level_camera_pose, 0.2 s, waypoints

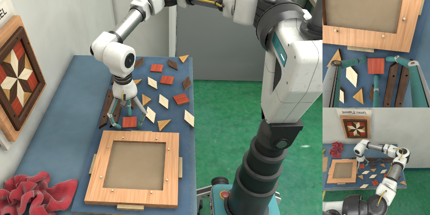R -136 778 727, 0 100 0, -89 0 46, 69, tips 0 -41 200, 35 20 200, -35 20 200. Base. Camera 799, -1 70 72, 100 2 0
R466695432500600500411500546069t500500500i500500500m500500500 B500500500

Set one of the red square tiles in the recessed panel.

R466695432500600500411500546056t500505500i495497500m505497500
